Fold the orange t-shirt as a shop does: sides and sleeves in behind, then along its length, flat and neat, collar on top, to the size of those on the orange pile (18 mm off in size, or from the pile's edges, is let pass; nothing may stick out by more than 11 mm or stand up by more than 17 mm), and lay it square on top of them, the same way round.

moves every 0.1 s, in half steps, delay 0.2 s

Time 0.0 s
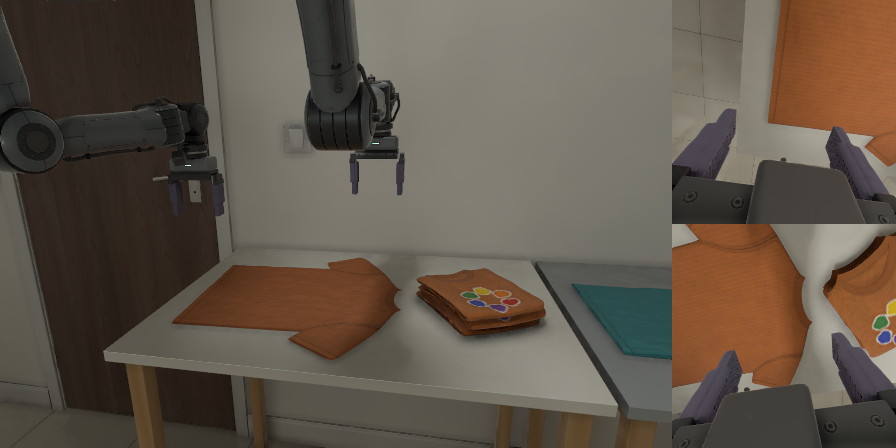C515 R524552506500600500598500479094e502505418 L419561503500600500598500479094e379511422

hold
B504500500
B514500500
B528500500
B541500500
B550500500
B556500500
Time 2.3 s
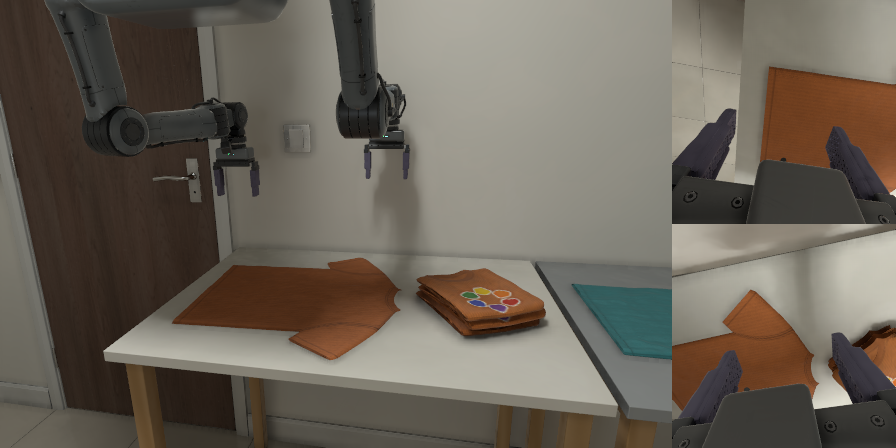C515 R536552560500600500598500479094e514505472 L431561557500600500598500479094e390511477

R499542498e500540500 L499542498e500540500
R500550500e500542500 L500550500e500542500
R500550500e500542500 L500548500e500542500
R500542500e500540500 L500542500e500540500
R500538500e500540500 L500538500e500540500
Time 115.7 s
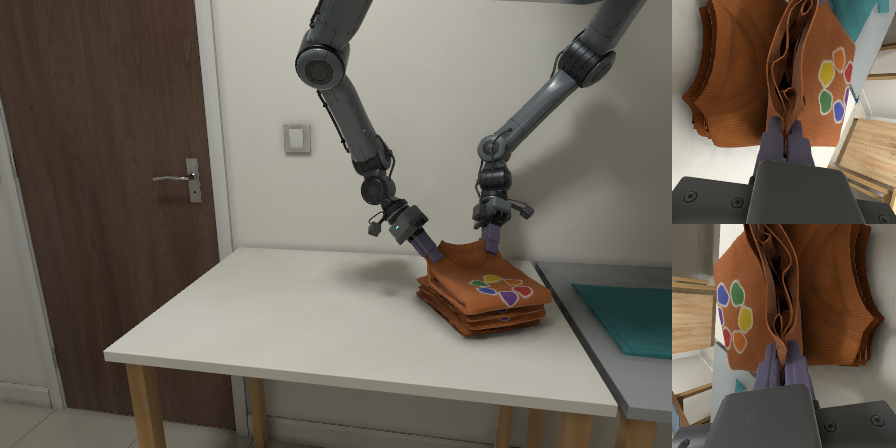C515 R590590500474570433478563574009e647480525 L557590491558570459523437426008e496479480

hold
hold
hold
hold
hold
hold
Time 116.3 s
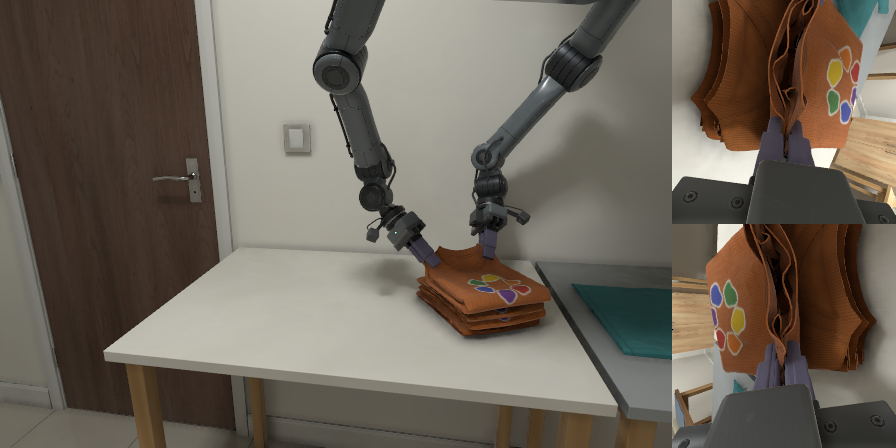C515 R590593502475568431478566572009e640482522 L557593492559568457522435428008e503481482

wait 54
R499510504497500499500 L499510503497500499500
R498516507496500499500 L497518505495500497500
R497518505496500499500 L498518507494500500500
R499518509495500497500 L499518509496500499500
R498520507 L498518507496500499500
R496514506497500499500 L497514505496500499500
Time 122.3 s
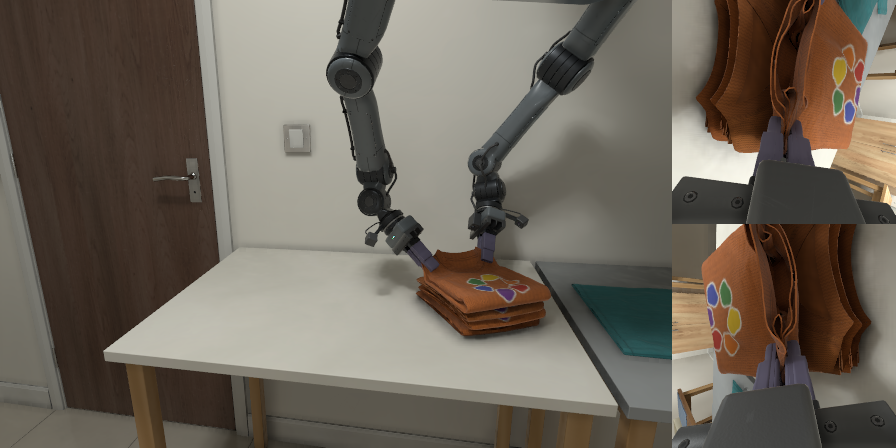C515 R590597503475566429479568570009e629485517 L556597494560566454522432430008e516484482

R499506504 L501508504
R499502504500498500500 L501502504
hold
hold
hold
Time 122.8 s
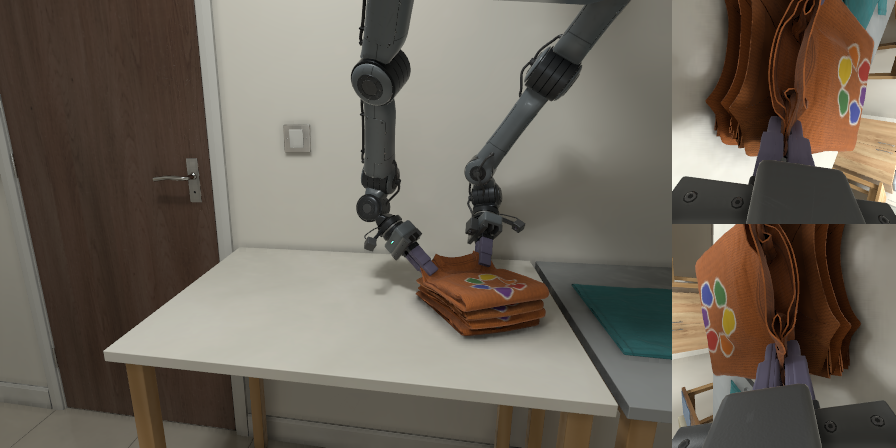C515 R589599505476565428479569569009e623487512 L556599495560565453521430431008e523487481

hold
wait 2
R501498497500500500507 L501498497500500500510
R501496496500500500514 L501496496500500500515
R503496495 L500494494
R502494493500500500521 L502494493500500500522
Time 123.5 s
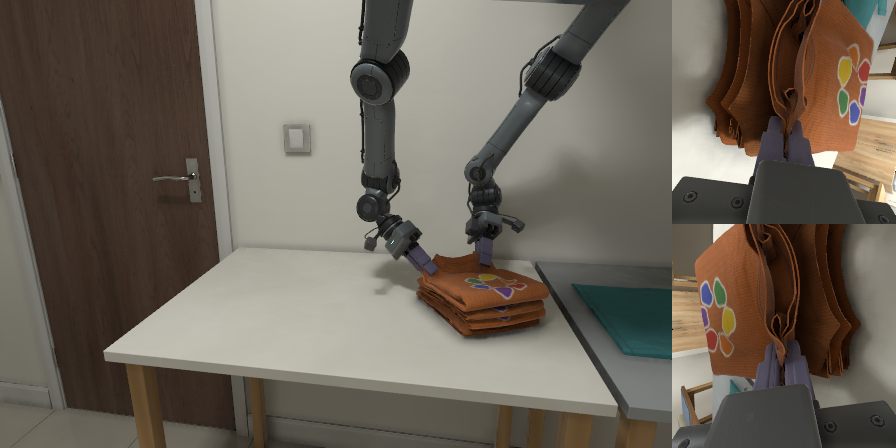C515 R589599504476565428479569569009e624486513 L556599495560565453521431431008e522486481

R502494493 L503494495
R501494496500500500518 L501494496500500500518
R501494496 L500494494
R503494495500500500507 L503494495500502500507e496500499
R503494495 L503494495e497500499
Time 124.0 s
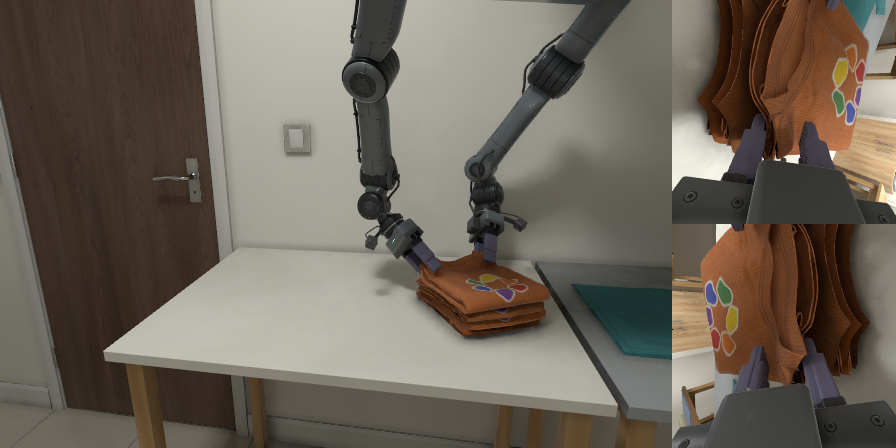C515 R589598503476565428479569569037e627486515 L557598493560565453521431431037e518485482

R503494495 L504496494e489498499
L499498496
hold
hold
hold
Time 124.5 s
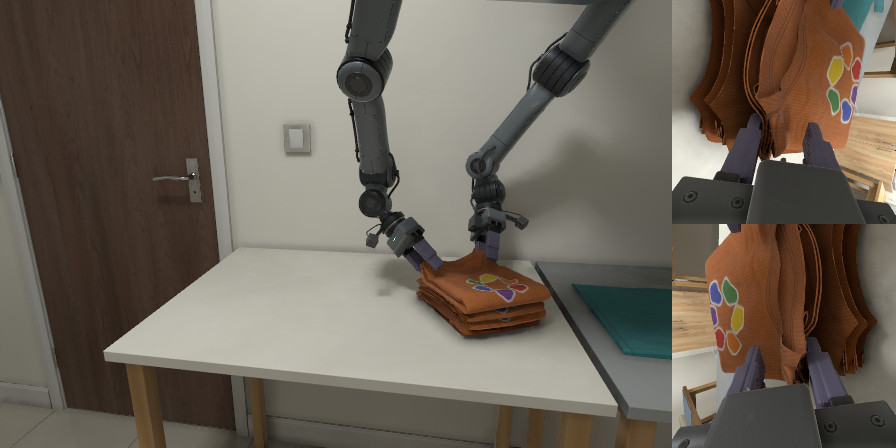C515 R590596502476565428479569569044e631485518 L557596492560565453521431431044e515485482

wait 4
R500502506503500501500 L496500506502500499500
R502502512505500503500 L491502511504500501500
R503502516507500502500 L489502512507500502500
R503502516507500502500 L491502511507500502500
R503502514505500503500 L489502510507500502500
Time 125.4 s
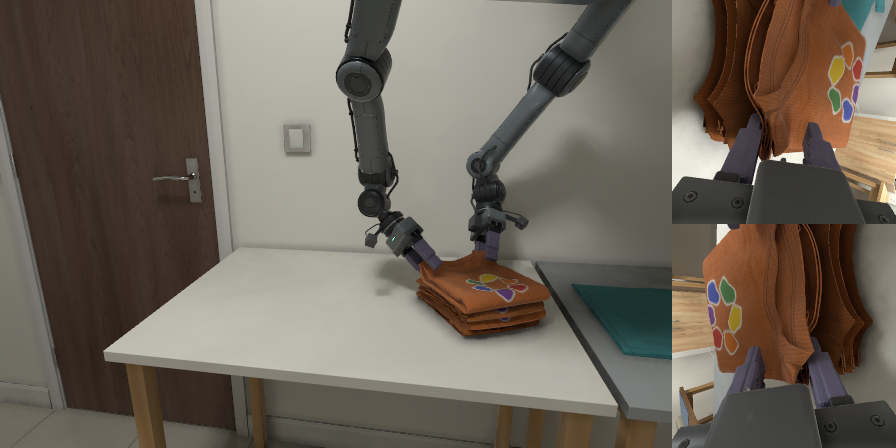C515 R590597503475566429478567571044e632484519 L556597493559566454521432429044e514484482

R503502514505500503500 L492502513507498502500
R501502516507500502500 L489502512505498503500
R501502516506500500500 L491500511507500502500
R503502516506500500500 L491500511507500502500
R501500515507500502500 L487502513507500502500
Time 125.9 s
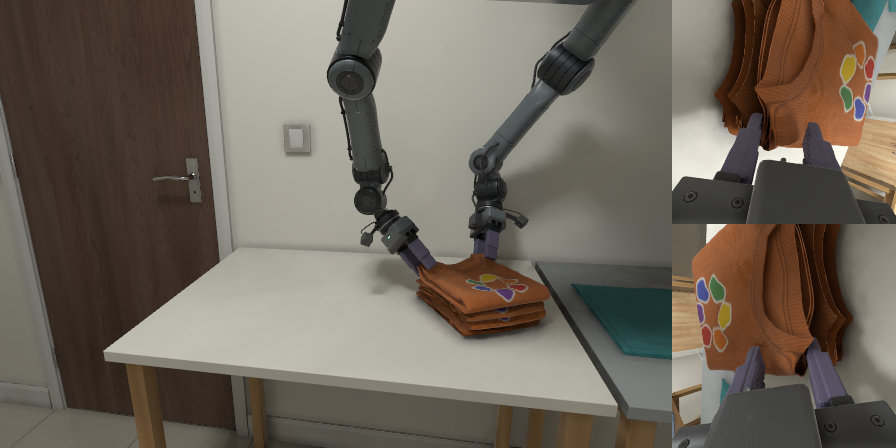C515 R591597507474570433477563575044e635483520 L553597496558570459523437425044e509483482

R501500516507500502500 L492502513507500502500
R503502516507500502500 L491502511507500502500
R503502514507500502500 L489502510507500502500
R503500514507500502500 L491500511505500503500
R501500515505500503500 L492500513505500503500
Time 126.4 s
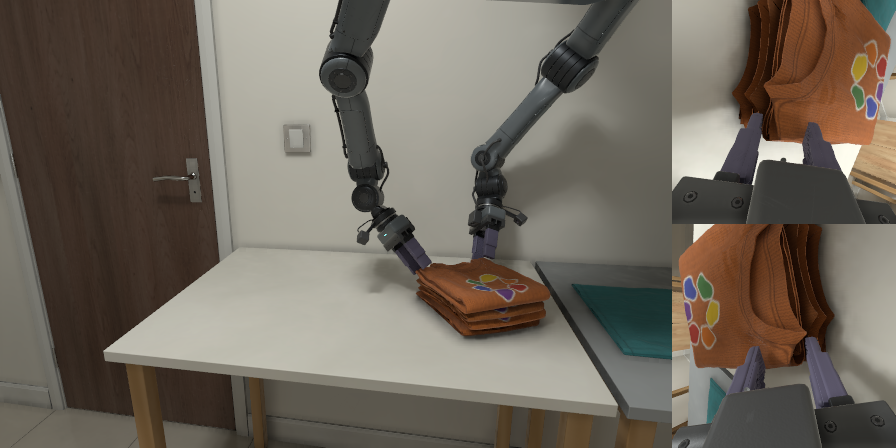C515 R591598512473574438476557578044e639482522 L550598500557574464524443421044e505482481

R503502516505502503500 L491500511507500502500
L493502504
R502500499502500499500
hold
hold
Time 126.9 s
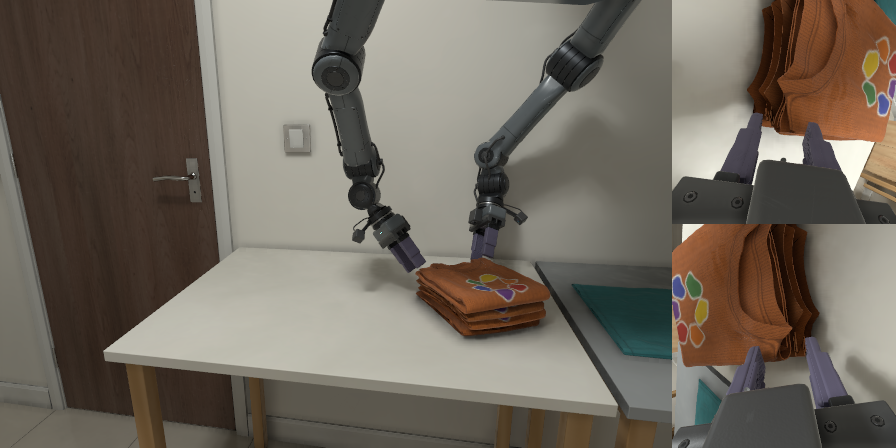C515 R592598515472576441476553581044e641481523 L548598502556576467525447419044e503481481

R500488500502498499504 L500486500503502501504
R500472500506498500509 L499472498506502504509
R501464502512498498500 L498464501507502508500
R502462499513496496515 L501462497508504510515
R502460493517494494500 L504460494511506513500
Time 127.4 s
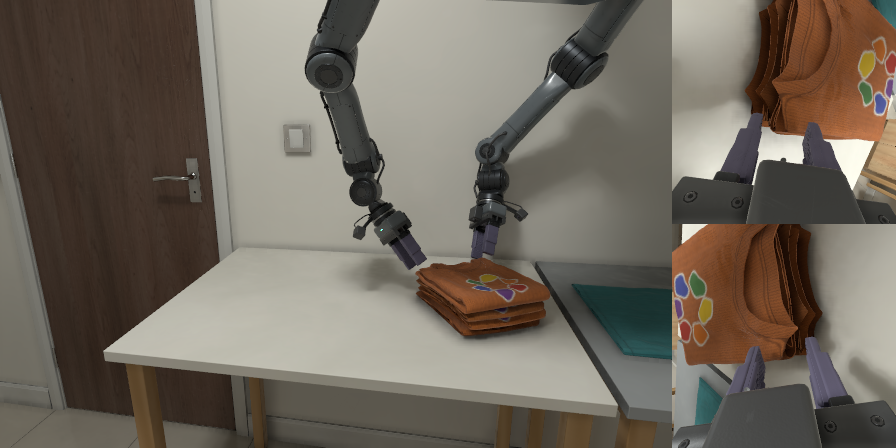C515 R592595515473578443475551582044e646480525 L548595502554578468525449417044e497479480

R502460487521494493507 L503458489516506516507
R506460473525494492500 L509460472517506520500
R509464457528494491507 L514464460518506523507
R511476450528494491500 L518476454518506523500e476486491
R511490450527494491506 L518490452518506522507
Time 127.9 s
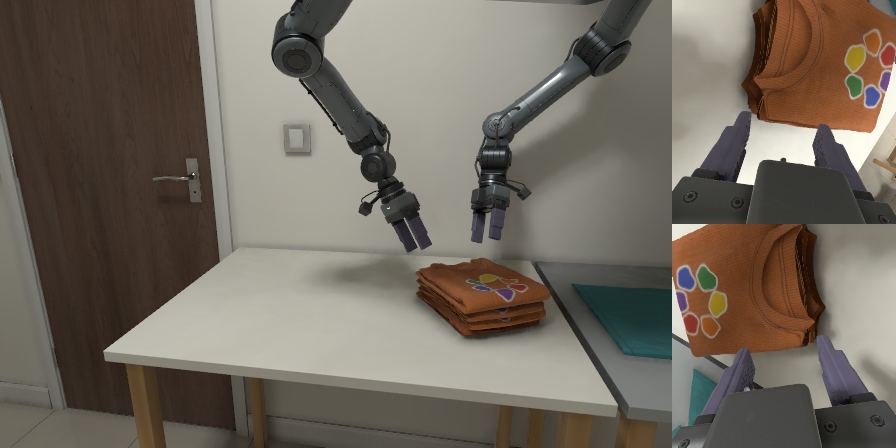C515 R593583510481590461473534590072e663472530 L550583498538590478528466410072e480471475

R511498450525496492500 L516498453517504520500
R511500450521498493507 L515500451516502518506
R511500452519498494500 L515500451514502516500
R512500454519498494505 L516500453511502515505
R511500456518498496500 L515500457511502513500
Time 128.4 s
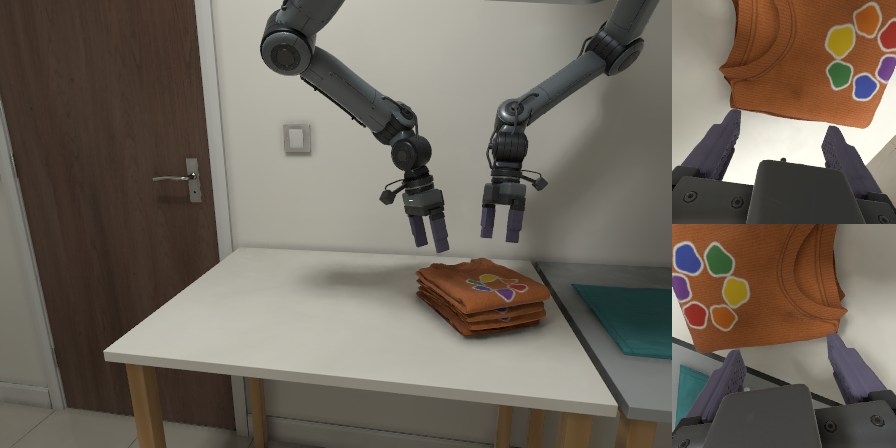C515 R596580497489598483472514595086e666474527 L554580484519598492529487405085e480473473

R511500456513500496503 L512500460510500511504
R509500463511500496500 L511500463507500508500e515512499
R508500468509500497500 L511500469506500506500
R507500483 L505500484
R500500494
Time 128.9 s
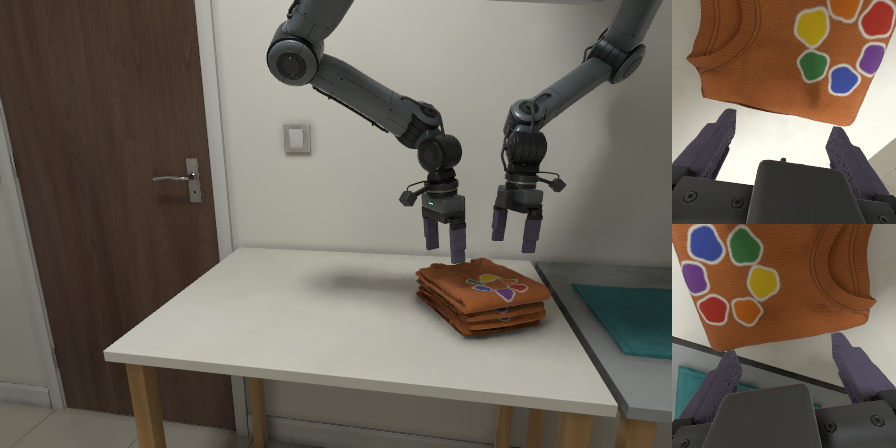C515 R599580485493600497471501596094e665479523 L558580473508600501529499404094e484477472

L499500503
hold
R502500499
hold
R496502493497500505489 L509502497501500496489
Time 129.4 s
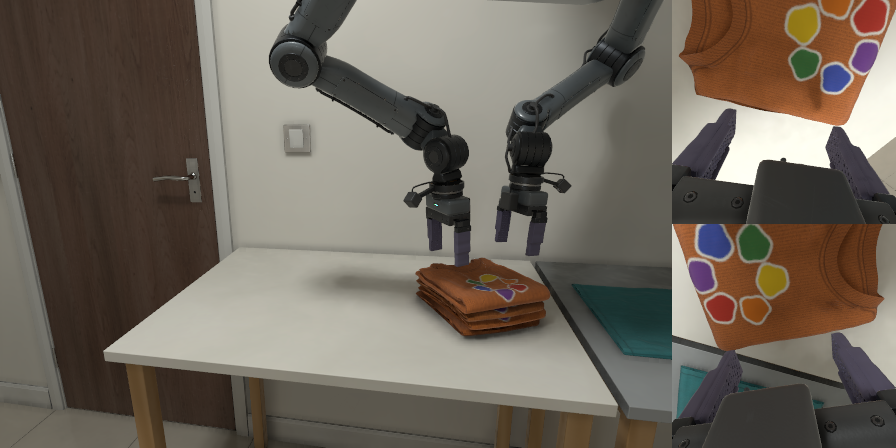C515 R600580484493600498471500596094e664479523 L559580472507600502529500404094e484478471

R485506482496500514500 L525506492504500486500
R480510471494500521480 L536510488506500481480
R477512470494500521500 L534512487506500479500
R479512475496500518478 L532512489506500481485
R480512477496500518500e509502495 L527512491507500483500
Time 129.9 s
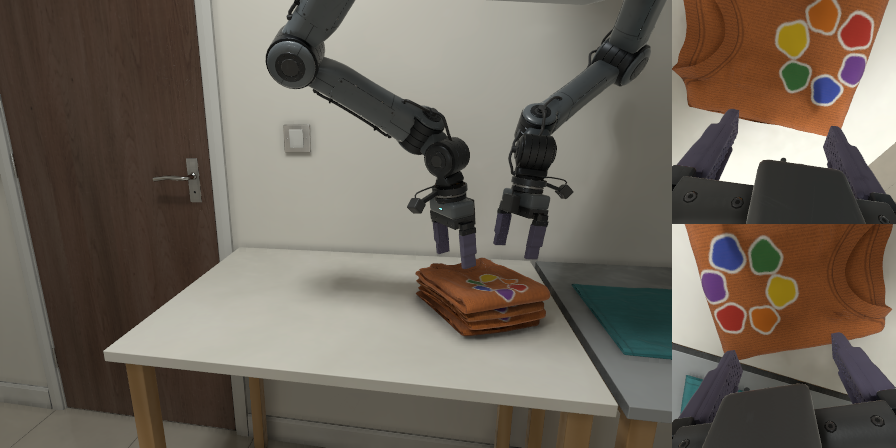C515 R596582479483598494471500596081e668480521 L565582470517598505529500404075e482479468

R484514478495500516495 L527514491505500484495
R484516482496500514500 L525516492504500486500
R485518482498500513500 L522518491503500489500
R488518483497500511500 L518518492503500489500
R491520484496500508500 L518520492503500491500
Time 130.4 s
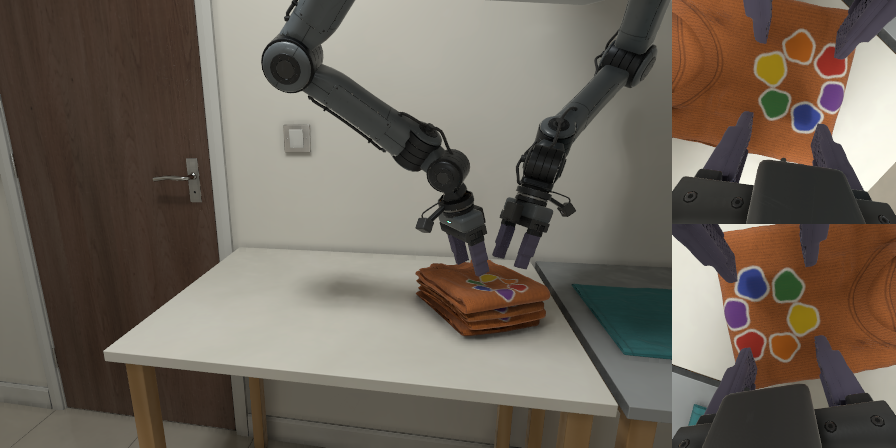C515 R591586473468594491471500596062e670482519 L572586468532594510529500404062e482481464

R489522487498500507500 L515522493502500493500
R492524488500500506500 L513522494503500495500e511516484
R494524489499500504500 L511524496501500496500e509518478
R498520494 L506522498e507516483
R500516500 L502516499
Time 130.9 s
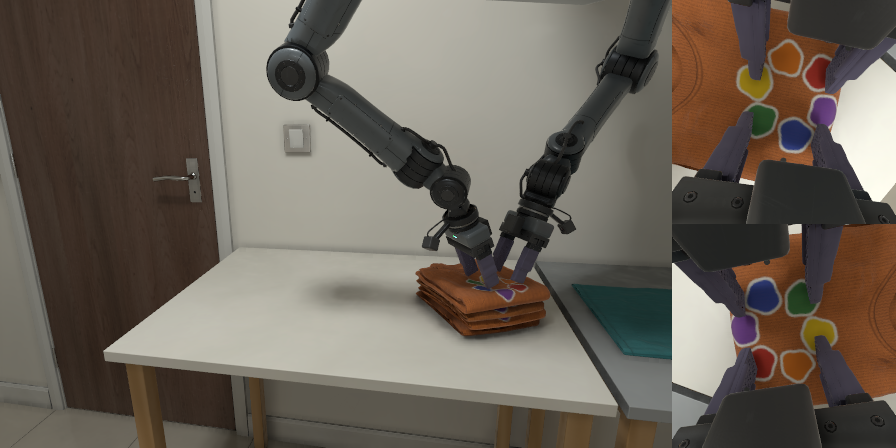C515 R589592469462592489471500596062e668485515 L576592466538592512529500404062e485486460

R500512500 L500512500502500499497
R500512500498500501497 L500510500
R500510500498500501508 L499510498
R501506502 L498508501
R503504501
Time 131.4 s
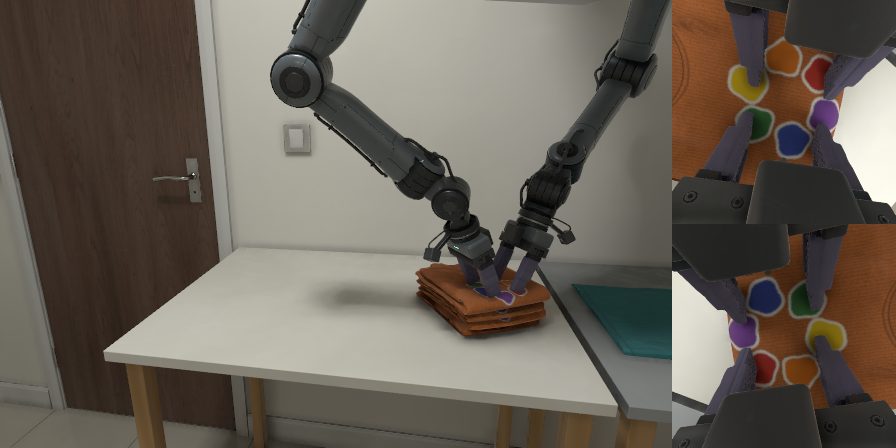C515 R589596469461591488471500596062e667487514 L577596465539591512529500404059e486488459

hold
hold
hold
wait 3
R503500501 L497502499498500501500
R505502503501500497500 L495502497499500503500
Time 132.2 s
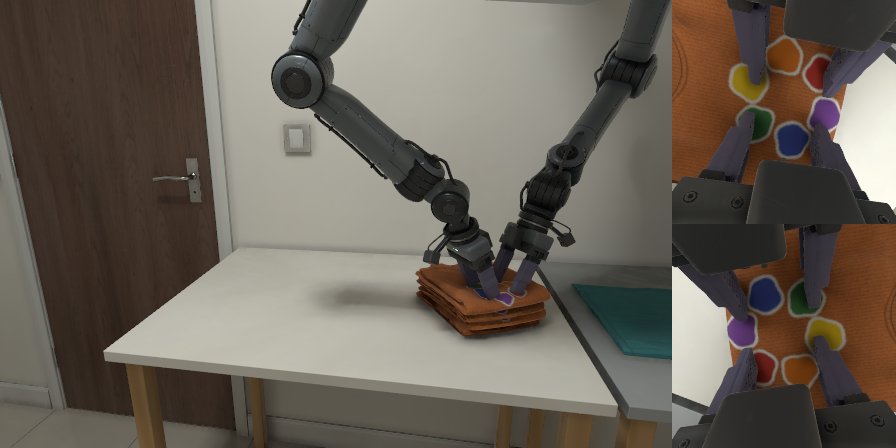C515 R589597469461591488471500596060e667487514 L577597466539591512529500404059e486488459

R509502503 L491502497
R511502503501500496500 L485502494499500504500
R516502503503500495500 L484502495497500505500
R516502505503500495500 L484502497497500505500
R516502505502500493500e500494506 L484502497498500507500
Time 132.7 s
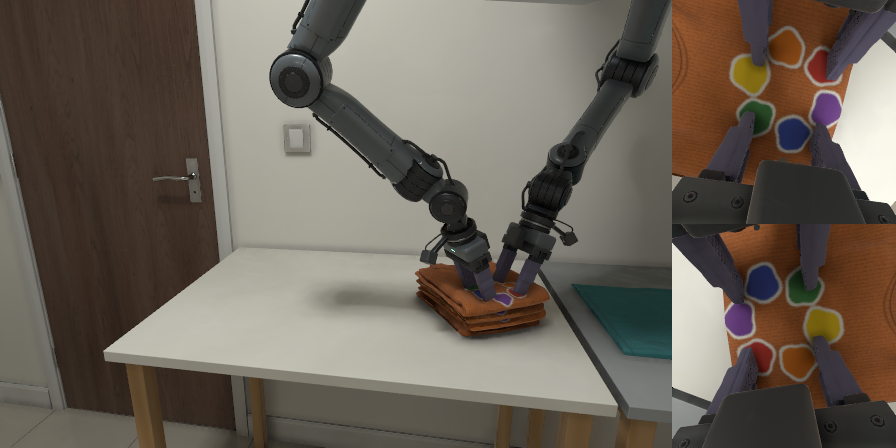C515 R592597470464593489471500596060e668487514 L573597464536593511529500404059e485487458

R515502506502500493500e498494507 L484502495
R515502506503500495500e501494504 L484502495499500504500
R516502503501500496500 L485502494498500507500
R511500501501500496500 L493500498
R503500501
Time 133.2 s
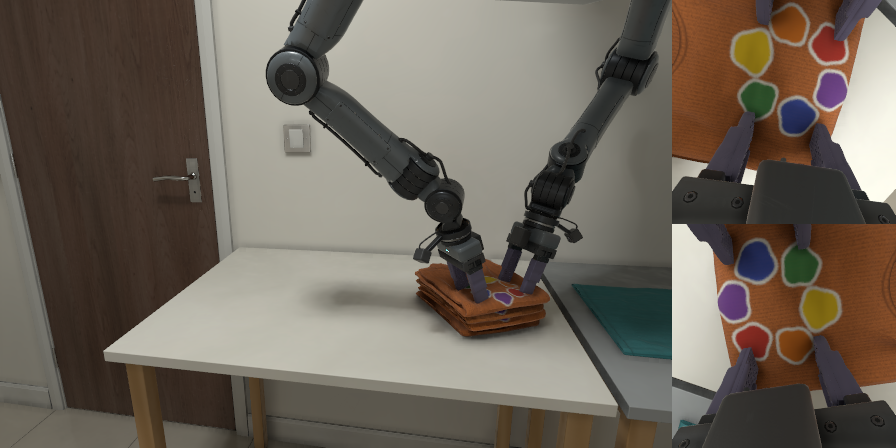C515 R596598471469594491471500596060e668485515 L569598463531595509529500404059e484486458

hold
hold
hold
hold
R507502502501500497500 L491502499499500504500
R514502504502500493500 L486502496498500507500
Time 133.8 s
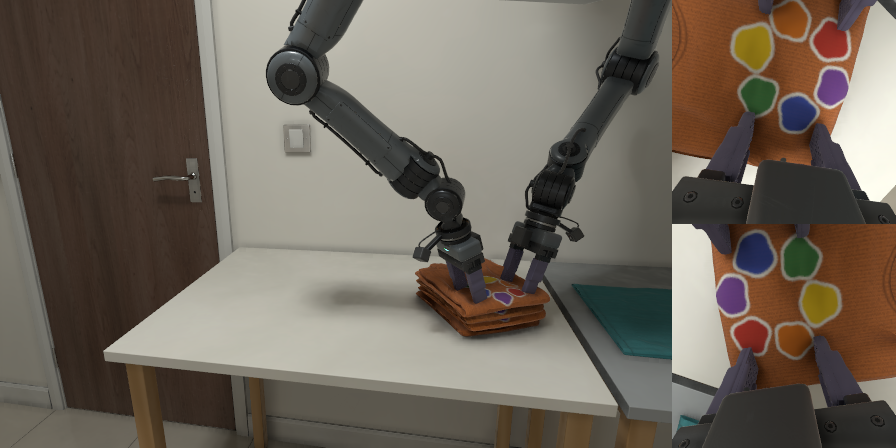C515 R596598471470595491471500596060e668485515 L569598463531595509529500404059e484486458

R516502503501500491500 L486502496498500507500
R514502504502500493500 L484502497498500507500
R512502504503500495500 L488502496498500507500
R508502504501500496500 L493502498497500505500
R504502501501500496500 L497502499
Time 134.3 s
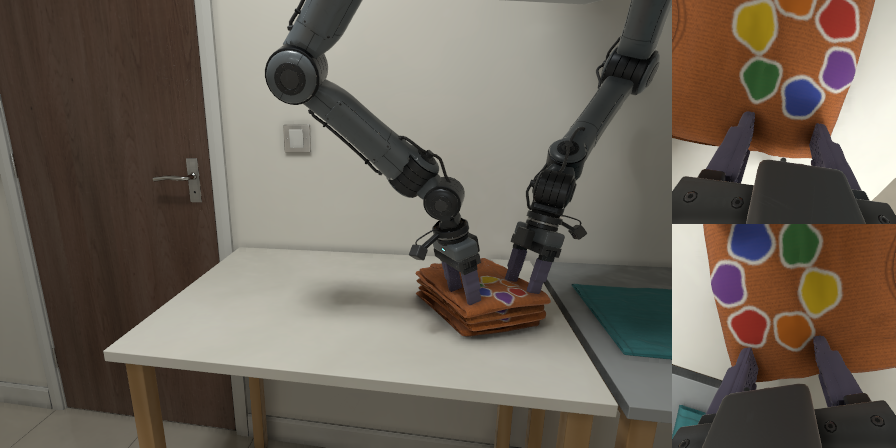C515 R600598472475597493471500596060e669485515 L565598462524597508529500404059e484486458

L496502501499500503500
R502502499501500497500 L497502499499500504500
hold
R502494499501500496500 L500494500499500503500
R502486499501500496500 L497486499499500504500
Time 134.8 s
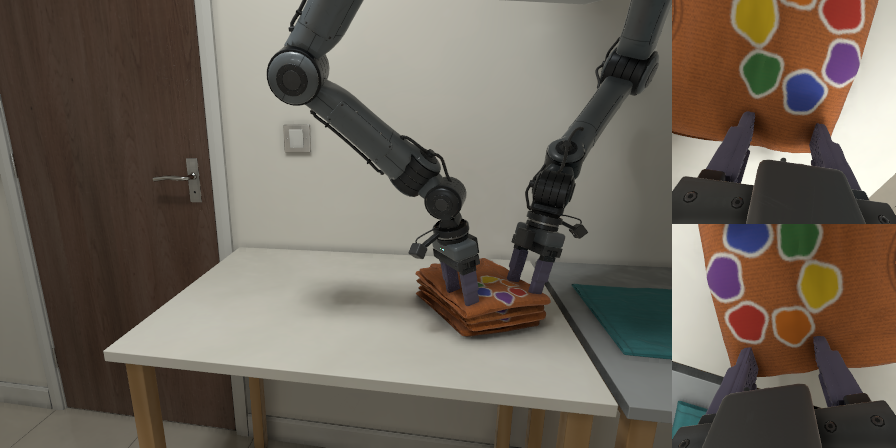C515 R601599473478597494471500596060e668485515 L565599462522597506529500404059e484486458

R501478502501500496500 L498478501500500506500e497494509
R503472501502500493500 L500472500497500505500e496492512
R501466502502500493500 L498468501497500505500
R501466502502500493505 L495468497498500507506
R503470503502500493500e497492509 L497468499498500507500
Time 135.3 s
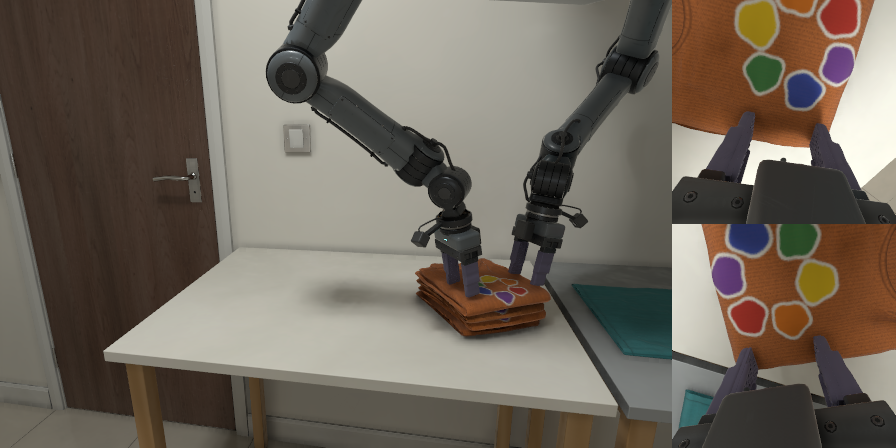C515 R601592473483598495471500596060e669484516 L564592462517598505529500404059e483485460

R504472505502500493518 L497472503498500507519
R502472506502500493500 L494472506498500507500
R503472508502500493528 L493472504496500508522
R503474509502500493500 L494472506496500508500
R504474511502500493500 L492474509498500507500
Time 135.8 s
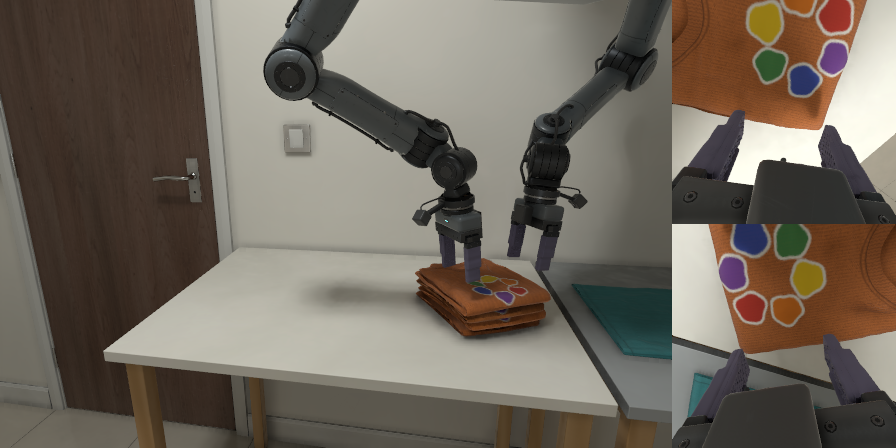C515 R602585474489599497471500596084e669483518 L563585462511599503529500404084e482484460

R503484508 L496484506499500504500
R499496503501500497500
hold
R499500498
R497500499498500501492 L501502502500500500492
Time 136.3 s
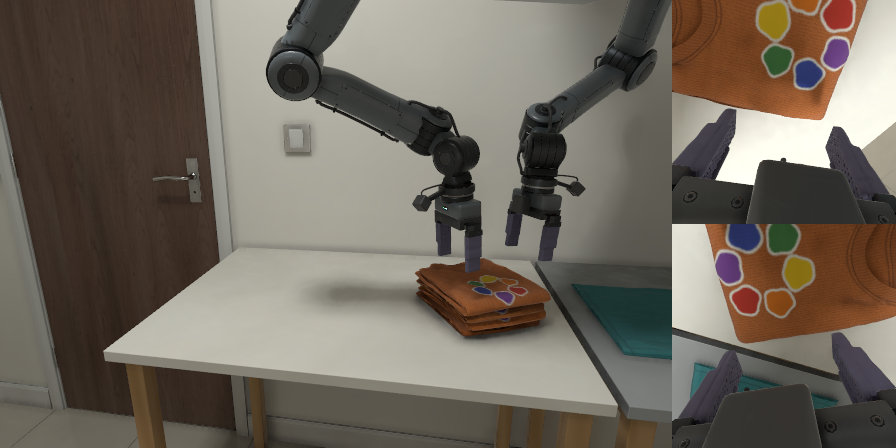C515 R602580476493600498471500596094e668483518 L561580464507600502529500404094e483484461

R485506501497500509500 L511506509501500491500
R470510506496500518484 L522510520504500482484
R466512507494500521500 L525512523506500479500e486488503
R469512508494500519479 L522512522506500481488e491490503
R472514509496500518500 L522512522506500481500
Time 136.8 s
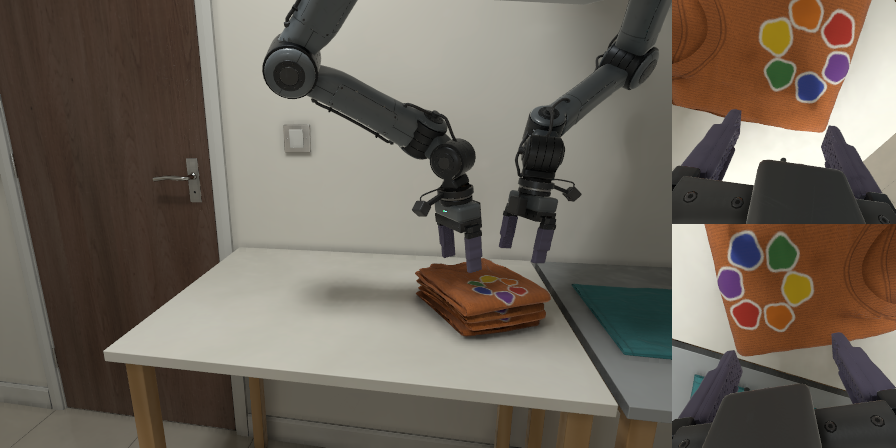C515 R597582476483598495471500596087e670481519 L565582467517598505529499404078e481482461

R473514507496500518496 L520514521507500483497
R476516504495500516500 L518516517506500485500
R478516505496500512500 L516518516504500486500
R480518504497500511500 L513518515503500489500
R480518504497500509500 L511518513503500491500
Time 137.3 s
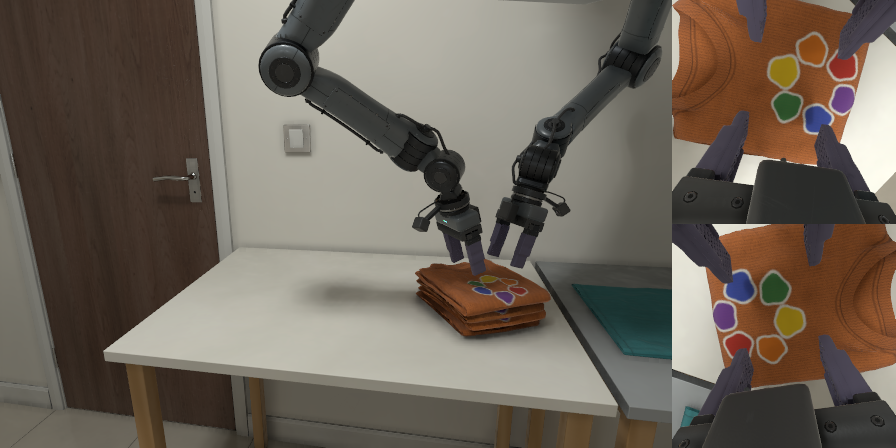C515 R590587478468594490471500596069e671481518 L571587473532594510529500404070e480482461

R486522503498500507500e487506500 L512520511502500493500
R487524504498500507500 L509522509500500494500
R491522503 L507522508501500496500
R492520503499500503500 L506522504501500497500
R496518501 L503518501501500497500
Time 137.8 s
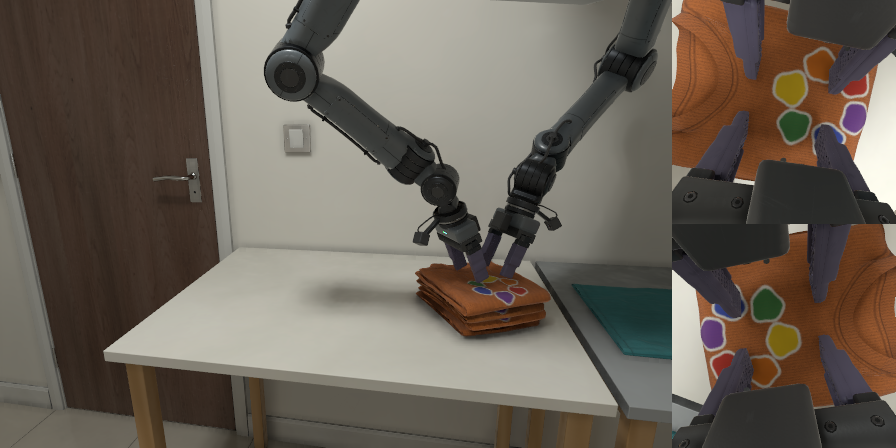C515 R586592479462592488471500596069e668484517 L573592476538592511529500404070e483485460

R500514500 L500514500
R500510500 L500512500
R501510502 L500510500500500500497
R503508501500500500497 L498508501500500500496
R502506499500500500509 L497506499500500500508
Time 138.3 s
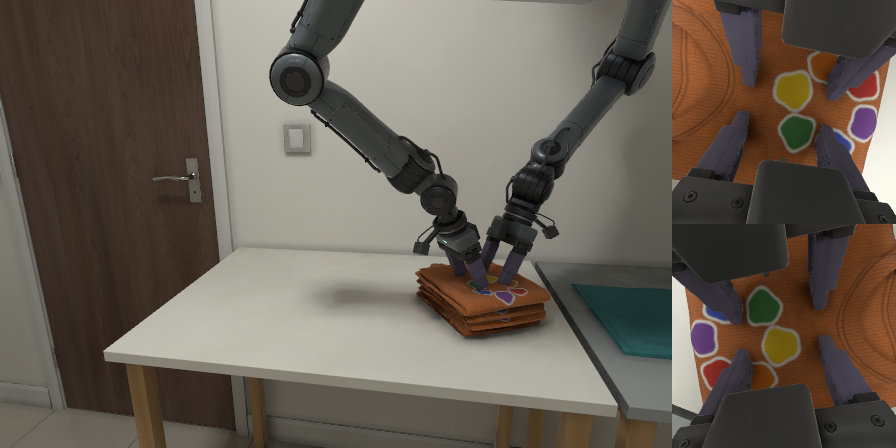C515 R585596480461591488471500596069e667485516 L574596476539591512529500404070e485486460

R506504500502500499500 L495504497501500502500
R509504503501500497500 L491502497499500504500
R516504505502500493497 L484502495498500507500e498494507
R519502506502500493490 L480502496498500507500
R521502506503500491490 L479502494496500508500
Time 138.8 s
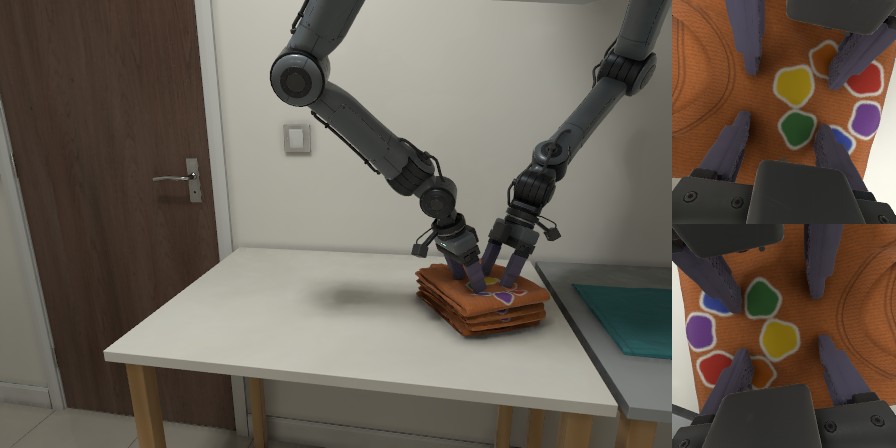C515 R587598480463592489471500596068e667485515 L572597475537592511529500404068e485487459

R523502505503500491490 L478504492497500509500
R519502506503500491500 L479504494497500511500
R519502506503500489510 L479502494497500511500
R519502506504500486500 L482502496496500512500
R518504504504500486500 L481504494496500514500
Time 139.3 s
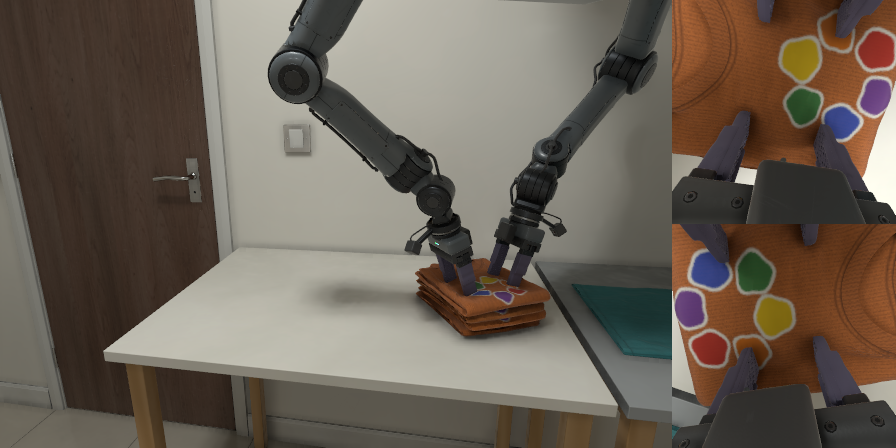C515 R593598482472596492471500596058e668484516 L566598474528596509529500404068e484485460

R518504504504500486500 L484504495496500514500
R516502503504500486500 L484502495496500514500
R512502504503500489500e485502505 L487502498496500512500
R508504504503500491500 L493502498497500509500
R505504503503500491500 L495504497499500509500
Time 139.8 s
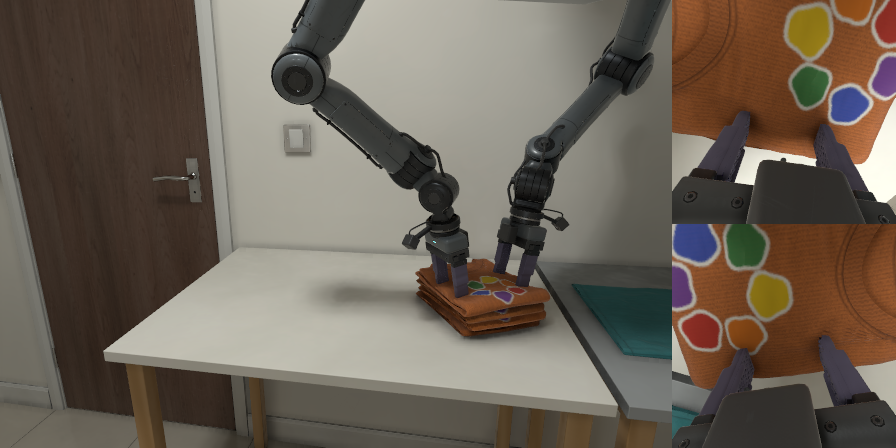C515 R598599483484599495471500596068e665485517 L561599472516599505529500404068e486486462

R501504497502500493500 L497506497498500507500
R500504500503500495500 L500506500498500507500
R503506501501500496500 L501504502497500505500
R503506501501500496500 L500504500499500504500
R500504500 L497504499
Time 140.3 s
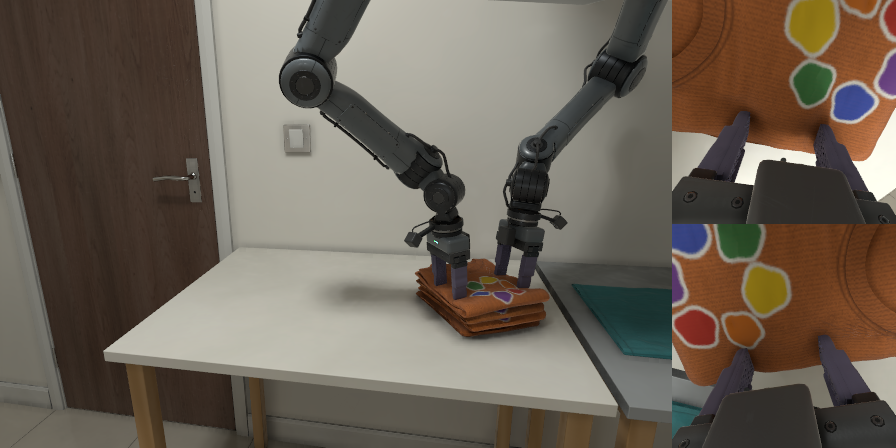C515 R599600483490599497471500596068e662486516 L561600472510599503529500404068e489487463

hold
L500502500498500501500
hold
hold
hold
